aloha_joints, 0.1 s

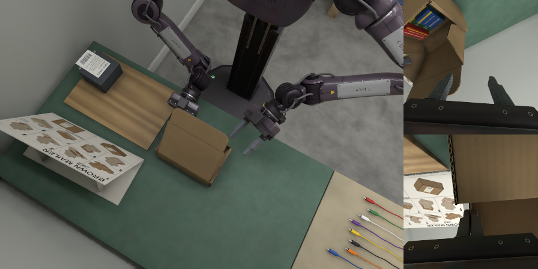R joints 37 22 -116 79 84 -43 46, 505 -81 914, 98 0 -18, 0 100 -1, 2. L joints 31 71 -84 130 33 -35 27, 469 161 1042, 86 -28 -42, 45 81 38, 68. Torso joints 860. Base. Camera 773 167 1974, -27 -13 -95, -51 86 3
[0.534, 1.245, -1.474, 2.272, 0.576, -0.607, 0.470, 0.62, 0.653, 0.385, -2.029, 1.381, 1.462, -0.749, 0.797, 0.02, 0.860, 0.000, 0.000, 0.000]

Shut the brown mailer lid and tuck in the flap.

[0.706, 1.362, -1.359, 2.334, 0.071, -0.618, 0.688, 0.62, 0.651, 0.382, -2.029, 1.376, 1.466, -0.746, 0.795, 0.00, 0.860, 0.000, 0.000, 0.000]
